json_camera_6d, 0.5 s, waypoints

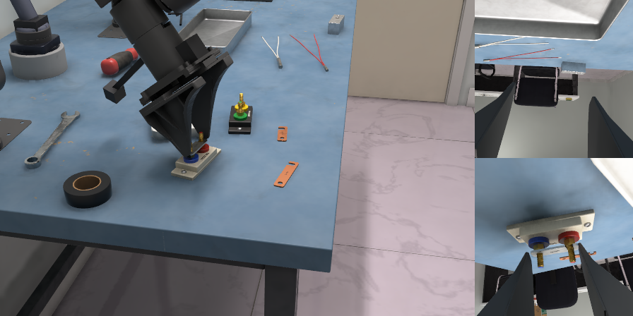R -60 -24 773, 55 82 17, 44 -46 77, 48. L -33 -392 1228, 74 65 15, 34 -57 75, 75. Camera 410, -1 -86 -51
{"right": {"position": [-0.060, -0.024, 0.773], "rotation": [-0.710, 0.352, 0.610, 0.437, -0.459, 0.774], "gripper": 0.048}, "left": {"position": [-0.033, -0.392, 1.228], "rotation": [-0.573, 0.504, 0.646, 0.344, -0.568, 0.748], "gripper": 0.075}}

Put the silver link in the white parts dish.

{"right": {"position": [-0.060, -0.026, 0.774], "rotation": [-0.712, 0.349, 0.609, 0.433, -0.464, 0.773], "gripper": 0.042}, "left": {"position": [-0.033, -0.392, 1.228], "rotation": [-0.573, 0.504, 0.646, 0.344, -0.568, 0.748], "gripper": 0.075}}
